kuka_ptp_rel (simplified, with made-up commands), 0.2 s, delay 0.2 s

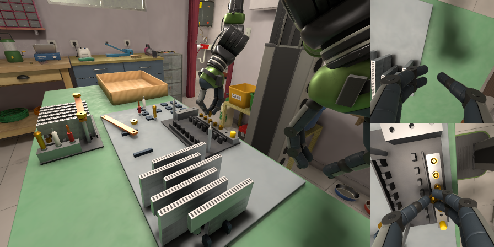R joints -45 0 95 -30 -69 -127, 419 45 96, -2 0 -100, -100 6 2, 4, tips 0 -12 145, 12 8 146, -12 10 146. L joints 16 14 90 -40 -97 -104, 523 418 178, 0 0 -100, -16 99 0, 16, tips 0 17 145, 12 -16 146, -12 -16 146. Torso joints 824. Base. Camera 804 479 348, -48 -74 -47, -85 53 2

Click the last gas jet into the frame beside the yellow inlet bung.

R: PTP_REL {A1 -1.66, A2 2.17, A3 -5.18, A4 -0.83, A5 1.92, A6 2.48}
R: GRIP(0.0)
L: PTP_REL {A1 -0.04, A2 -0.02, A3 0.05, A4 -0.02, A5 -0.04, A6 0.01}
L: GRIP(16.2)
